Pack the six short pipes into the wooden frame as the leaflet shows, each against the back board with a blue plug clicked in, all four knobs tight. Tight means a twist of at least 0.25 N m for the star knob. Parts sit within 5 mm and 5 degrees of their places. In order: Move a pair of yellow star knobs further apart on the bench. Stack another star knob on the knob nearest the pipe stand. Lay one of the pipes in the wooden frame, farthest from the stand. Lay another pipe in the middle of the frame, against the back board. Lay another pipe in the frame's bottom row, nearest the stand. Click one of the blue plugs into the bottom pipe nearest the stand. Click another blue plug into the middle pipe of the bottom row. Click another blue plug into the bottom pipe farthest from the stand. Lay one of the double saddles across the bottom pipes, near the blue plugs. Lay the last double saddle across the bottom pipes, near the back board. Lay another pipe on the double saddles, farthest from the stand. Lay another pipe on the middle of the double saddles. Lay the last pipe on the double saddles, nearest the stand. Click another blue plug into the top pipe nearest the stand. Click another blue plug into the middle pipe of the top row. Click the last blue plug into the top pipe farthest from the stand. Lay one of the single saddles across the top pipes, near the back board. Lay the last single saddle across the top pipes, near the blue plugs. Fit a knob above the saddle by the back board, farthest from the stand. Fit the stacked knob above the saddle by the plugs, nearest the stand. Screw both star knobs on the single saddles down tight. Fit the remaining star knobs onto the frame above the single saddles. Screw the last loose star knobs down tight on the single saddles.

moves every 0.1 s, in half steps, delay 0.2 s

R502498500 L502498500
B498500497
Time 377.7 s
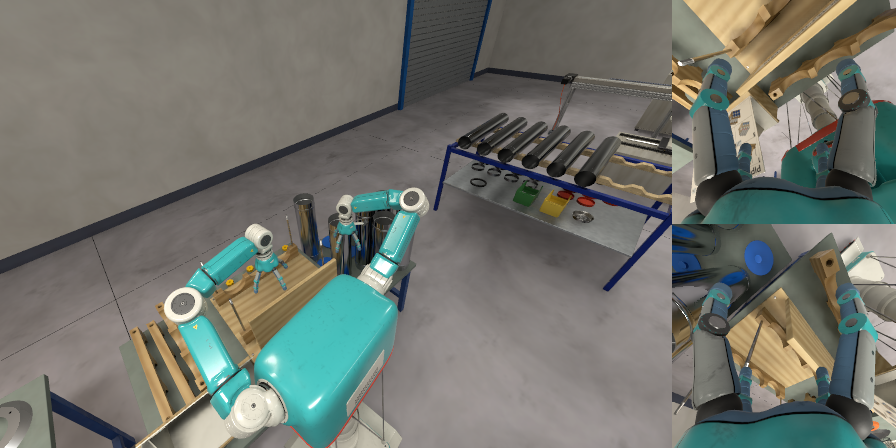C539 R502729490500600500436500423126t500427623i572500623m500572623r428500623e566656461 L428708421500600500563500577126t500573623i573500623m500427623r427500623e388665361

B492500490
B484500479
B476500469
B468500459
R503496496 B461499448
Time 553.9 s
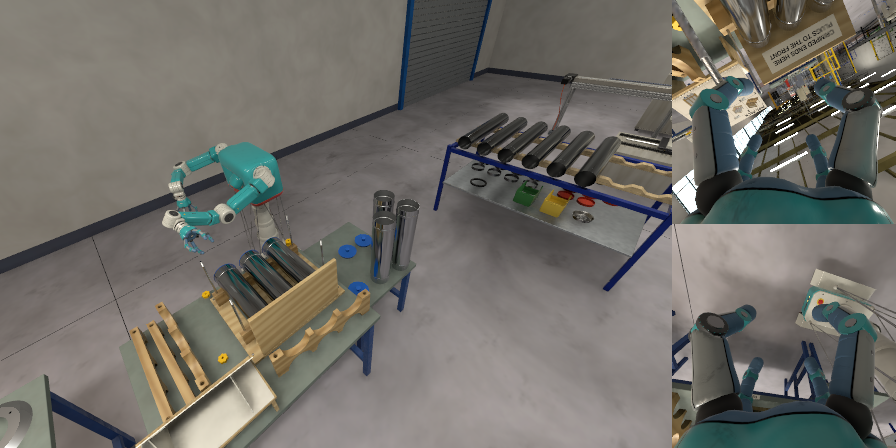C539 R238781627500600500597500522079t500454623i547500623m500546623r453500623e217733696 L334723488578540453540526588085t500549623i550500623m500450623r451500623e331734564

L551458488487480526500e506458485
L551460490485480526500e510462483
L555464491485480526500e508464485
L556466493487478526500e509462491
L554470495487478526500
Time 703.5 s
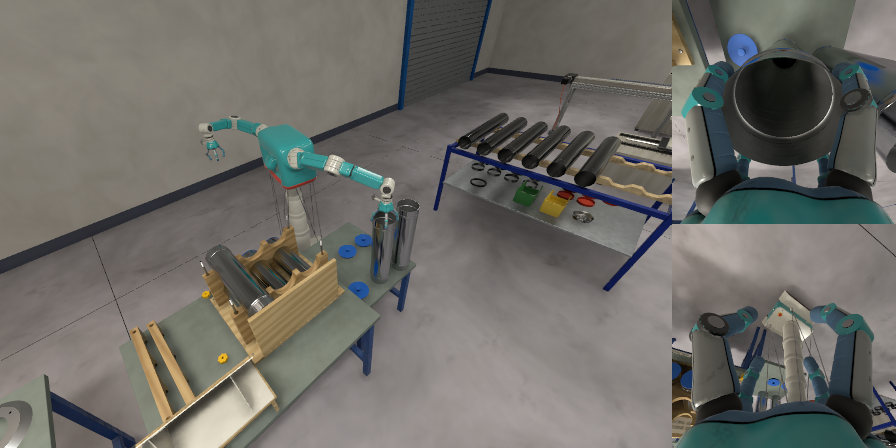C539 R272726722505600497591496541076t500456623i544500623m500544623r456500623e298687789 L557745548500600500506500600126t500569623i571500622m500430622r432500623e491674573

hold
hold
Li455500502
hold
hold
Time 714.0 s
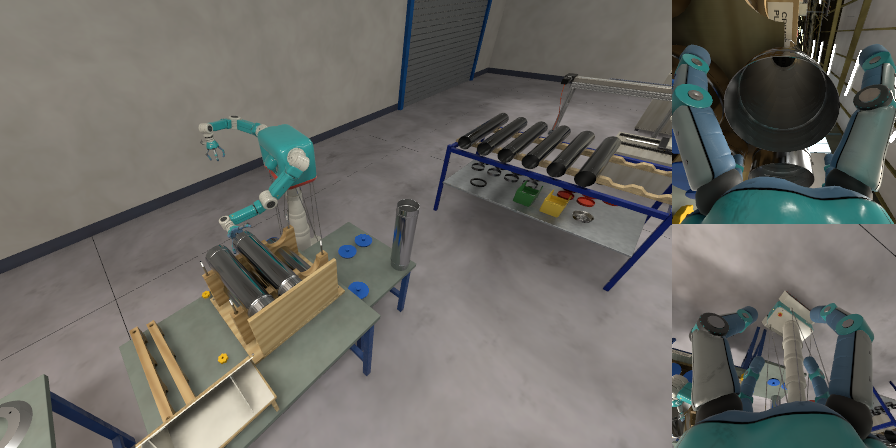C539 R272726722505600497591496541076t500456623i544500623m500544623r456500623e298687789 L355766541566500425553430547126t500587614i587500614m500412613r413500614e384748612

L501410506
L504404500
L509404493500496502500
L522402481501490508500
L533400472501486512500
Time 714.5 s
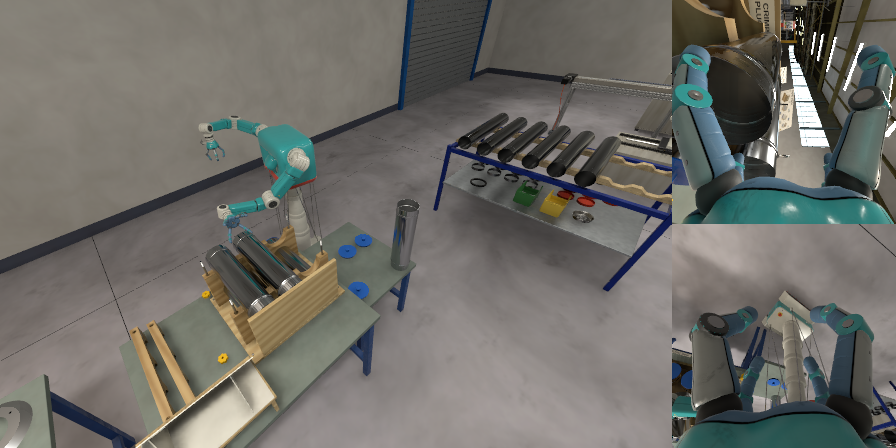C539 R272726722505600497591496541076t500456623i544500623m500544623r456500623e298687789 L355740541564501423555430545126t500587614i587500614m500413614r414500614e385750615

L542404467504482516500
L550408464504480518500
L558414463504478520500e475456461
L564418462505476522500e468446470
L568420463505476524500e470440467
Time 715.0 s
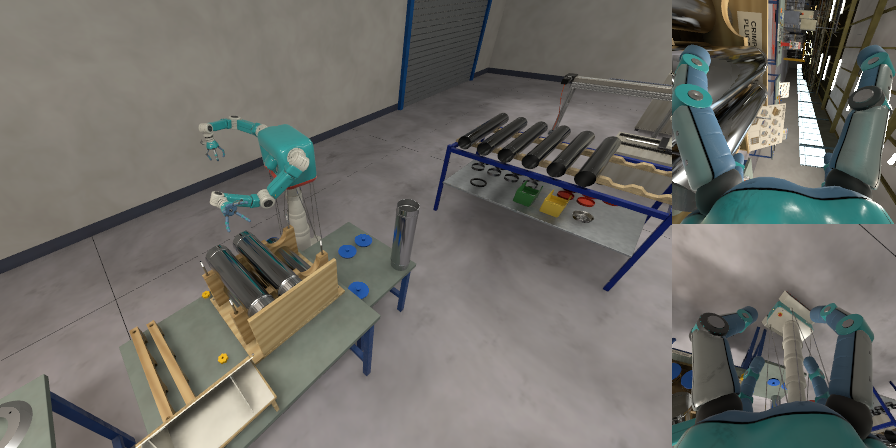C539 R272726722505600497591496541076t500456623i544500623m500544623r456500623e298687789 L366717533574513434557436551126t500587614i587500614m500413614r414500614e379740605

L572422465505476524500e471436465
L576426466505476524500e477434461
L579430468505476524500e481428460
L583432472505476524500e488426455
L586434475505478524500e492420455
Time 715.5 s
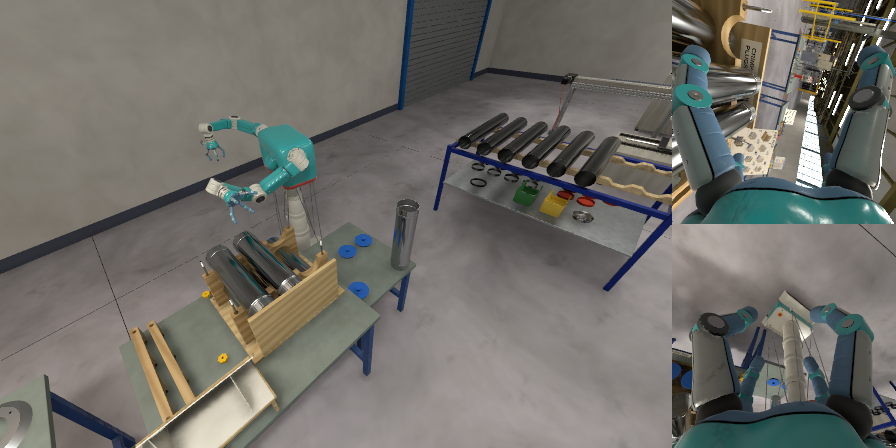C539 R272726722505600497591496541076t500456623i544500623m500544623r456500623e298687789 L385697523582533454557446562126t500587614i587500614m500413614r414500614e371721595

L590438477505478524500e500420454
L590442479507480525500e511418446
L594446480505480526500e518416447
L597448484505480526500e522410453
L599454488505480526500e532414452
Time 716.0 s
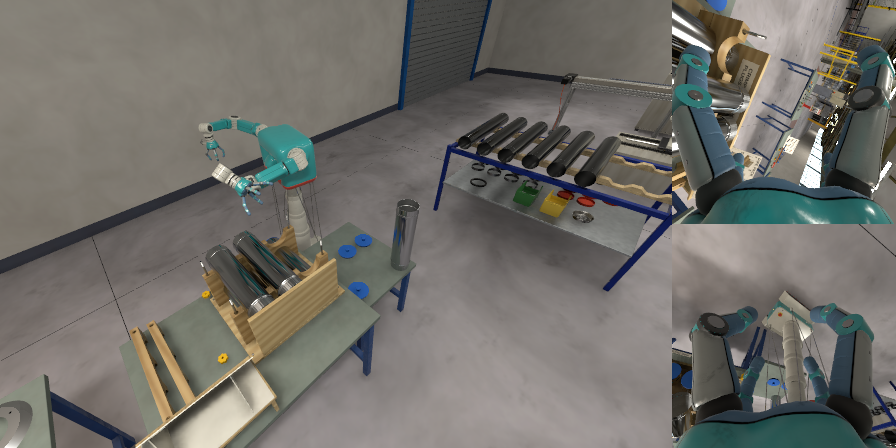C539 R272726722505600497591496541076t500456623i544500623m500544623r456500623e298687789 L409680516579555474555455571126t500587614i587500614m500413614r414500614e373698581

L601458489505480526500e544422452
L604462491503482526500e546414462
L606466493503482526500e556416463
L606474497503482526500e568430459
L611482498503484526500
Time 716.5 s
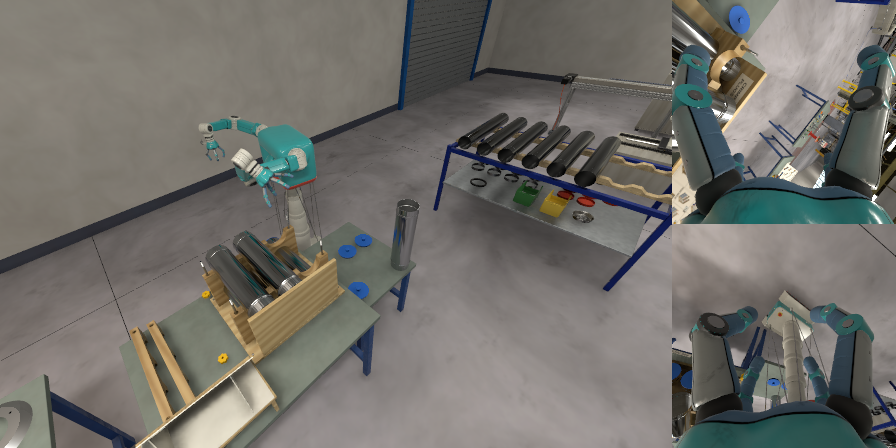C539 R272726722505600497591496541076t500456623i544500623m500544623r456500623e298687789 L440669513564576492550466580126t500587614i587500614m500413614r414500614e385674569

L611488500501484526500
L609496505501484524500
L610504507501486524500
L607514505499486524500
L605524505499486522500
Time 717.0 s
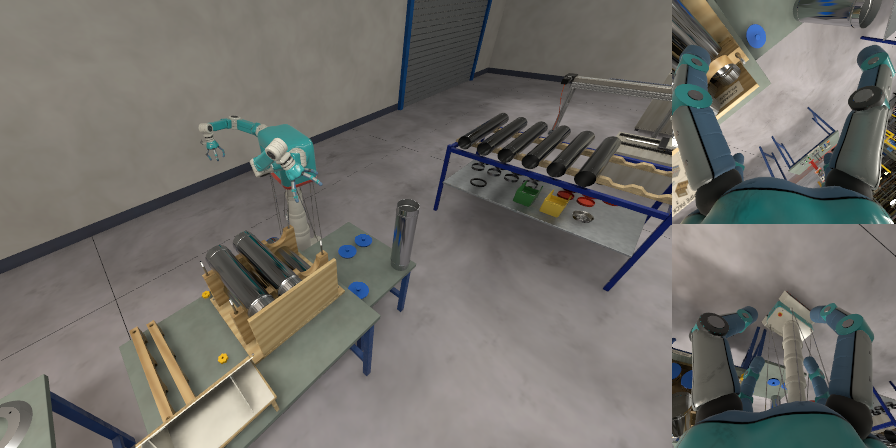C539 R272726722506600497591496541076t500456623i544500623m500544623r456500623e298687789 L470667514544590503544475586126t500587614i587500614m500413614r414500614e409660559

L604532509499486522500
L600540510497486521500e590490491
L596550510496486519500e586496495
L590558509498488516500e582506496
L584564510498488516500
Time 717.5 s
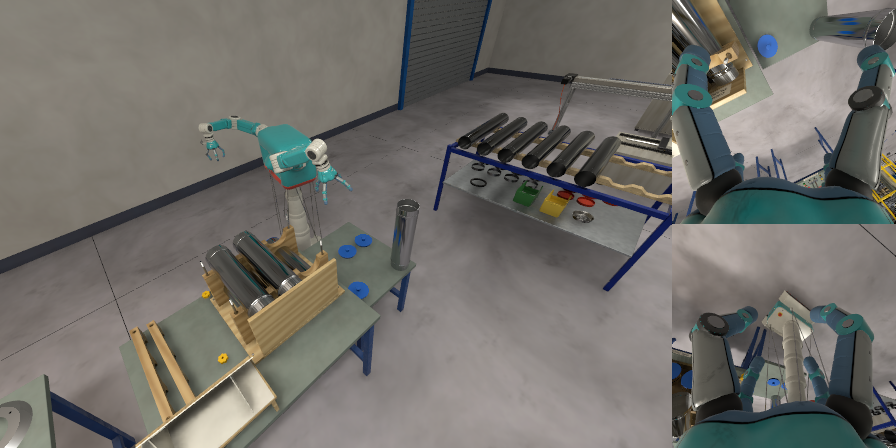C539 R272726722506600497591496541076t500456623i544500623m500544623r456500623e298687789 L495676516526596506537485592126t500587614i587500614m500413614r414500614e435656555

L578570510496488515500
L574576511496488513500
L568580514497488510500
L564584514497488510500
L558586513495488509500
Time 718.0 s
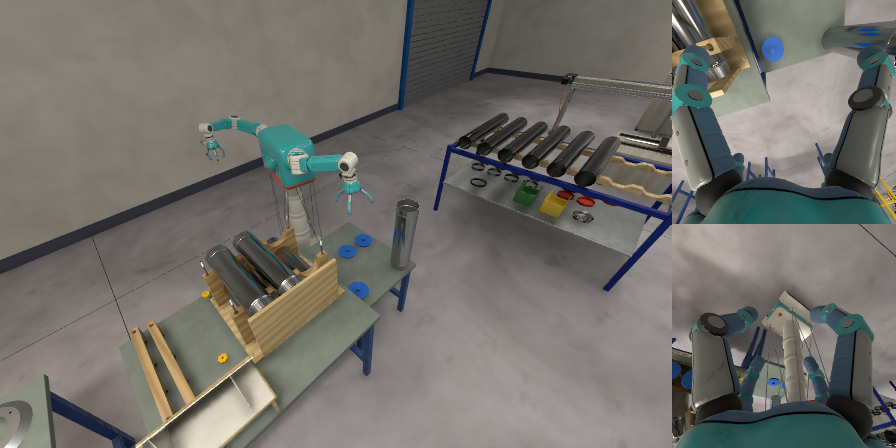C539 R272726722505600497591496541076t500456623i544500623m500544623r456500623e298687789 L518699519510599506526492596126t500587614i587500614m500413614r414500614e455662555

L554588515495488507500
L551590518495490507500
L547590518495490507500
L538580515495490505500
L530564512496492502500
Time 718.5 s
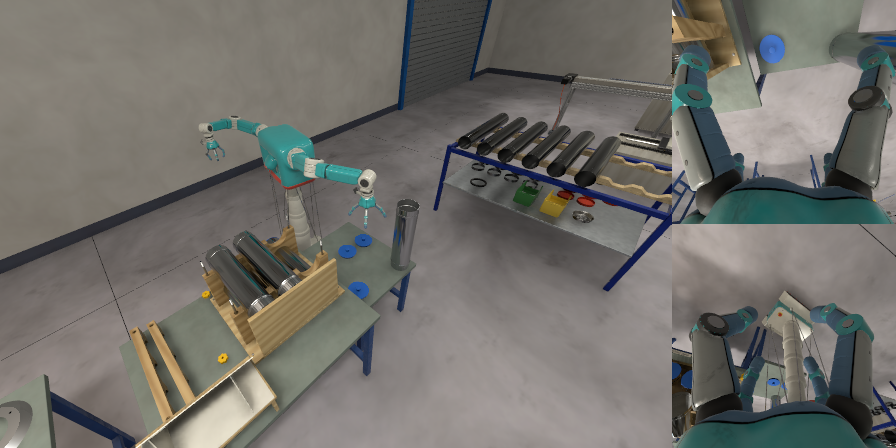C539 R272726722505600497591496541076t500456623i544500623m500544623r456500623e298687789 L533724523502600502516498599126t500587614i587500614m500413614r414500614e470668559

L515536508498496502500
hold
L500498500
hold
B499500501
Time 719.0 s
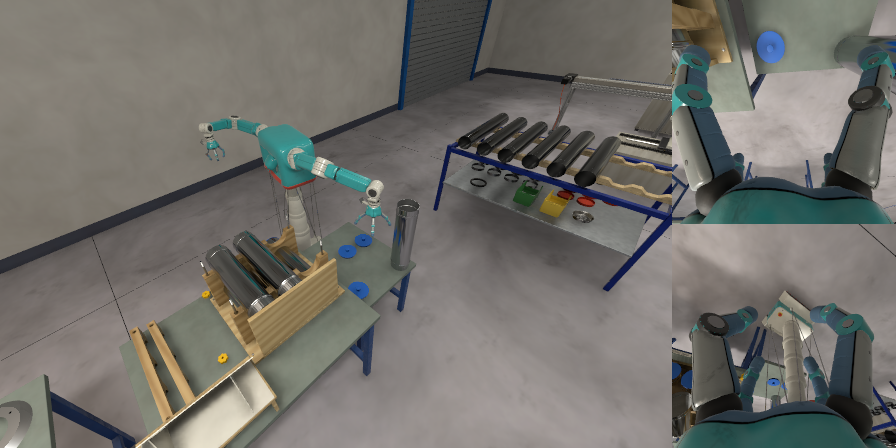C539 R272726722505600497591496541076t500456623i544500623m500544623r456500623e298687789 L537734525500600500512500599126t500587614i587500614m500413614r414500614e476670562

B491500508
B476500522
L511498507 B462499536
R513492506 B454500545
L507498505 B452501548
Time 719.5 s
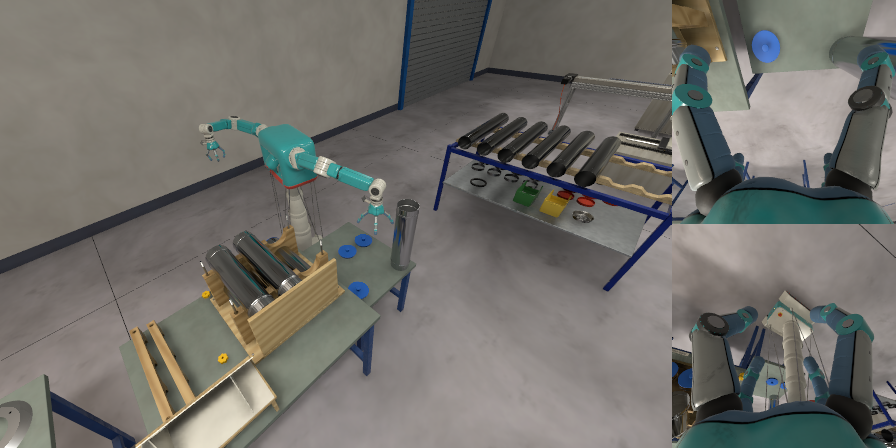C539 R276726721506600498590496544076t500456623i544500623m500544623r456500623e301687789 L548733534500600500509500600126t500587614i587500614m500413614r414500614e491670572

L496498497 B458501549
R495500495 B470500540
B484500524
R494500501 L494496497 B487500508
R494500499 L491496491 B477499494
